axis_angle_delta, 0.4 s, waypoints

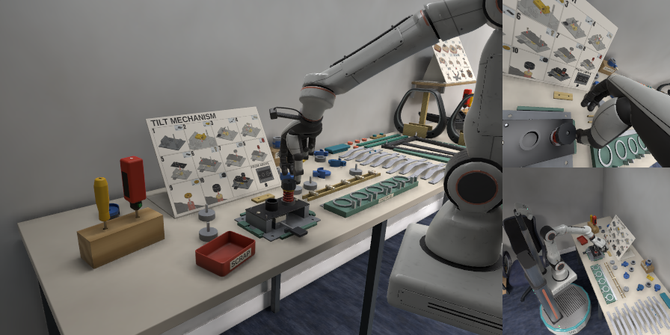R 524 -81 121, -1 0 -100, 64 -77 -1, 57, tips 17 26 177, 34 105 178, 9 105 178, -14 57 94, -31 56 84. Base. Camera 121 881 476, 47 -83 -31, -87 -50 1

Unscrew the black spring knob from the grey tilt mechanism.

position: 3.2 3.3 0.0; rotation: -0.76 -0.56 -0.33 0.5; gripper: 5.1; thumb: 0.7 0.5 0.0; index: 0.0 0.1 0.0; middle: 0.0 0.1 0.0; little: 0.0 0.0 0.0
base: 0.0 0.0 0.0
